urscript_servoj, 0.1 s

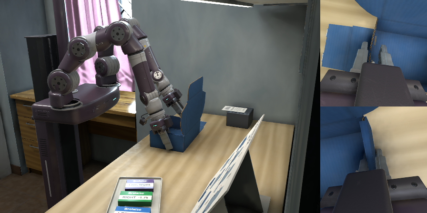R joints -14 35 23 107 -127 11 145, 492 -122 21, 41 -7 -91, -11 -99 2, 13. L joints -16 0 64 88 -129 14 136, 500 102 88, 61 1 -79, -10 -99 -9, 26. Torso joints 686. Base. Camera 797 -1186 535, -29 91 -30, 95 30 -2
servoj([-0.2363, 0.6063, 0.3987, 1.8621, -2.2152, 0.2001, 2.5330]) # right
rq_move(219) # right
servoj([-0.2858, -0.0069, 1.1232, 1.5353, -2.2575, 0.2359, 2.3657]) # left
rq_move(183) # left
set_torso([0.686])
set_base([0.000, 0.000, 0.0000])

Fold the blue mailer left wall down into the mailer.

servoj([-0.2449, 0.6362, 0.3624, 1.8803, -2.1664, 0.2231, 2.4874]) # right
rq_move(255) # right
servoj([-0.2997, 0.1893, 0.6863, 1.8021, -1.9220, 0.2619, 2.0220]) # left
set_base([0.000, 0.000, 0.0002])
